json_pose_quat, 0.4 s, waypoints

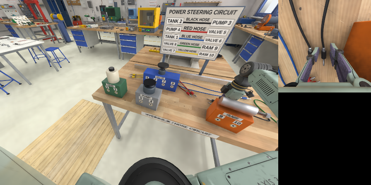R 769 -292 21, 0 7 -100, -100 3 1, 33. Base. Head 22 42. Camera 234 31 471, 69 27 -67, 37 -93 0
{"arm": {"position": [0.769, -0.292, 0.021], "rotation": [0.022, -0.696, 0.717, 0.025], "gripper": 0.033}, "base": [0.000, 0.000, 0.000], "head": [0.380, 0.740]}

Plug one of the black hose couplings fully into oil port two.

{"arm": {"position": [0.769, -0.291, 0.021], "gripper": 0.015}}
